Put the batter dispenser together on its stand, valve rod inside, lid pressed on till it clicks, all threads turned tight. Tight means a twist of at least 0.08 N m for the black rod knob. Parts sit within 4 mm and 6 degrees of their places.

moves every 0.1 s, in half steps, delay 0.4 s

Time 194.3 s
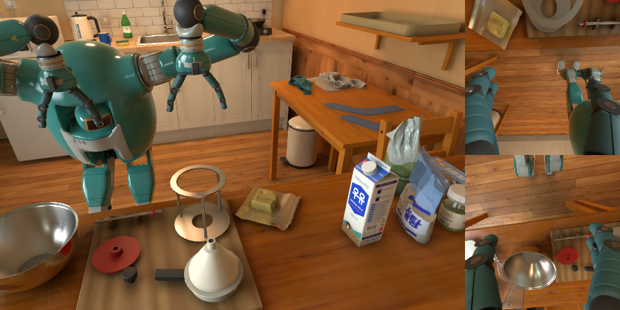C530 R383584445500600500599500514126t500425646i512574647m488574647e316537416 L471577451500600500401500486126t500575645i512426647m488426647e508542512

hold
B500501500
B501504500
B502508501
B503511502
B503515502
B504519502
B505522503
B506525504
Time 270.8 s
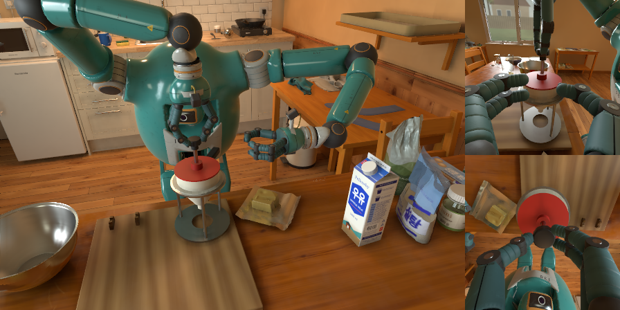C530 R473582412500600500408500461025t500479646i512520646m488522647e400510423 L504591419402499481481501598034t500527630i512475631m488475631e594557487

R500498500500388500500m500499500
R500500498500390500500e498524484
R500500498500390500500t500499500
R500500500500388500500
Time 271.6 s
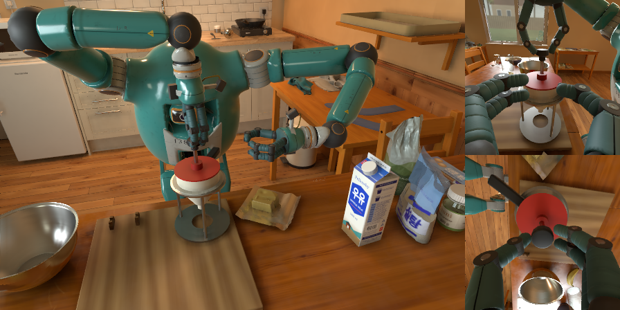C530 R473582412500600500549500413032t500475646i512523646m488524647e398522415 L504591419402499481481501598034t500527630i512475631m488475631e594556487

R500502500500390500500
R500500500500390500500
R500500500500390500500e505524489
R502500500500390500500
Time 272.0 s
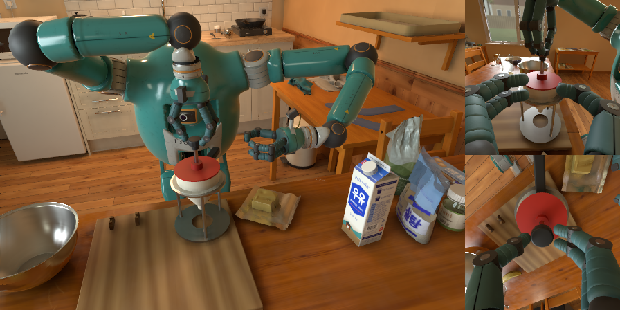C530 R473582412500600500598500479032t500475646i512523646m488524647e398528411 L504591419402499481481501598034t500527630i512475631m488475631e594557487

R500500500500390500500i500501500m500501500e507522491
R500500500500390500500t500499500
R500500500498388500500e505518493
R500502500500388500500
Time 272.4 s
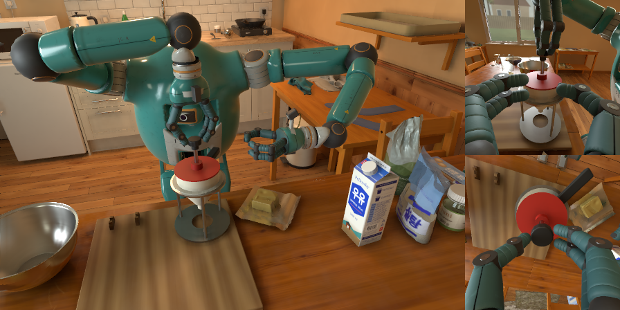C530 R473582412500600500581500559032t500475646i512523646m488524647e399533409 L504591419402499481481501598034t500527630i512475631m488475631e594557487

R500502500500388500500e505520493
R500500500500390500500
R500500502500390500500i500501500e500494502
R500500500500390500500
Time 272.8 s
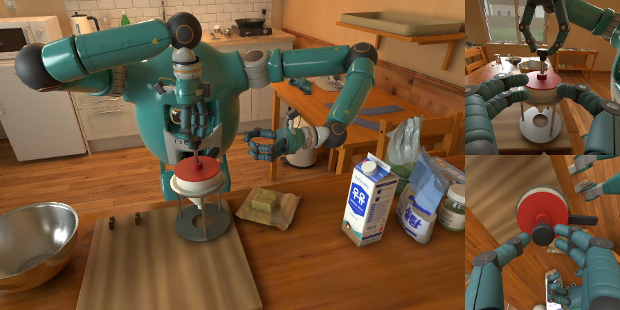C530 R473582412500600500509500600034t500474646i512524646m488525647e400538407 L504591419402499481481501598034t500527630i512475631m488475631e594557487

R500498500500390498500e504508498
R500502500500402500500
R500500500500418500500
R500502500500450500500
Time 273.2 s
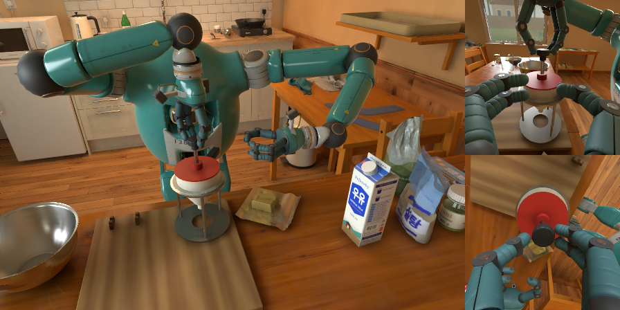C530 R473582412500600500432500573034t500474646i512525646m488525647e401541406 L504591419402499481481501598034t500527630i512475631m488475631e594557488

R500500500
hold
hold
Rt500505500i500496500m500495500
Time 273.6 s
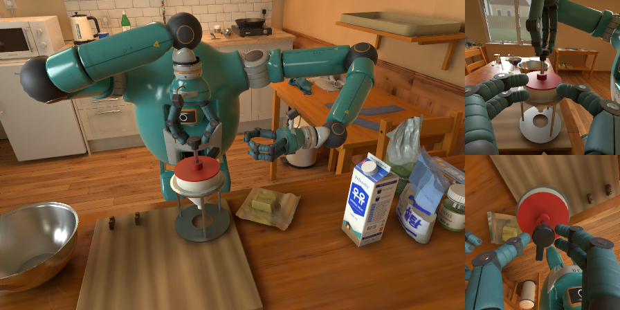C530 R473582412500600500401500514034t500474646i512525646m488525647e402544405 L504591419402499481481501598034t500527630i512475631m488475631e594557487

R500500500500502500500
Rt500506500i500496500m500495500
R500500500500504500500t500506500i500496500m500495500
R500500500500508500500t500500499i500496501m500499500
R500502500500514500500t500506498i500497499m500495498
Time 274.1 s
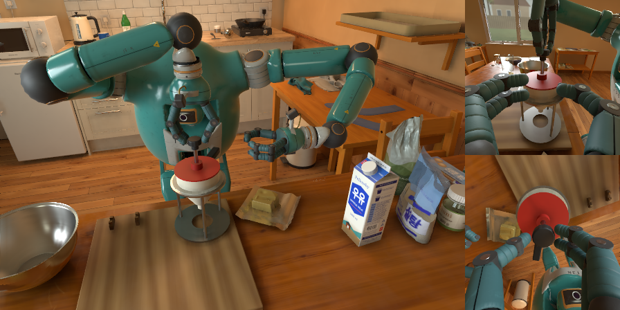C530 R473582412500600500401500511030t500476646i512524646m488523647e402544405 L504591419402499481481501598034t500527630i512475631m488475631e594557487

R500504500500530500500t500516493i500490496m500488495
R500506500500552500500t500525489i500484493m500482493e492490503
R500510500500578500500t500520492i500487495m500485495
R500512500500598500500t500520492i500487496m500485495
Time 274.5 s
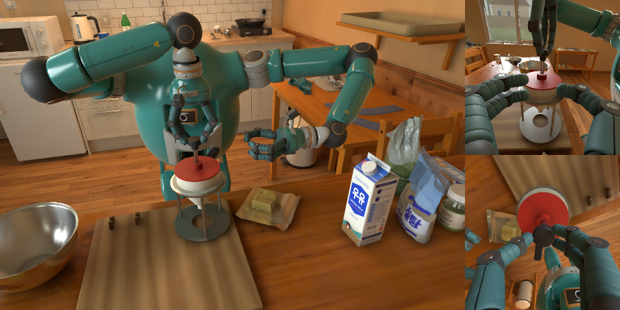C530 R473582412500600500401500516026t500478646i512521647m488521647e402544405 L504591419402499481481501598034t500527630i512475631m488475631e594557487

R500512500500606500500t500522491i500485495m500483494e493484505
R500512500502610500500t500525489i500483494m500481493e495480507
R500512500502610500500t500526488i500482493m500480493e497482506
R500512502502610500500e499484506
